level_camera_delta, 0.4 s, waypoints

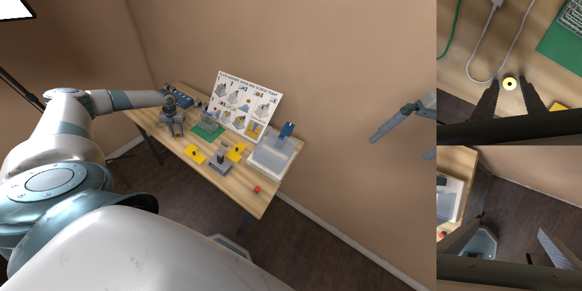R 576 361 287, 0 100 0, 88 0 -47, 128. L -253 661 620, 0 100 0, 100 0 -4, 45. Base. Head 28 51. Camera 677, 0 78 63, 100 0 0

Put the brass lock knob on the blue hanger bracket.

R500500500 L500501500500500500456 B500500500
